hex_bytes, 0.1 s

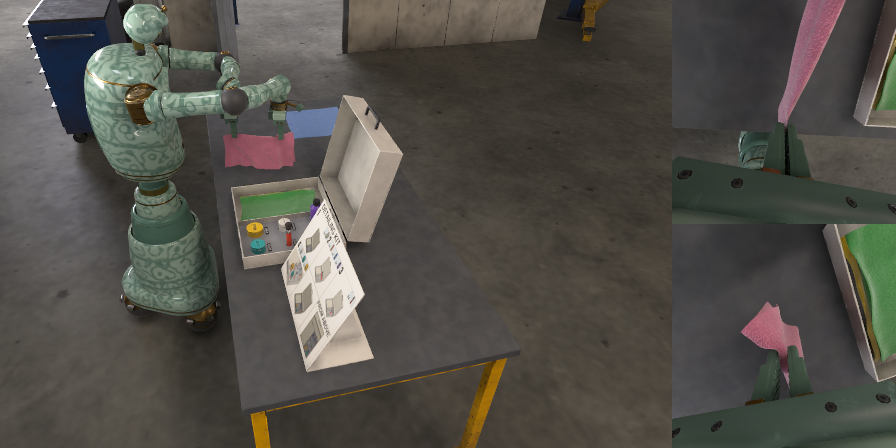R -210 977 1843, -1 100 0, 3 0 -100, 11. L -398 971 1835, 0 100 0, 8 0 -100, 2. Base. Camera 1160, 1 61 79, 100 -1 0

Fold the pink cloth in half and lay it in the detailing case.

8368657BD7FE7FF7E3EF682887A7C0800800800FFF800800800
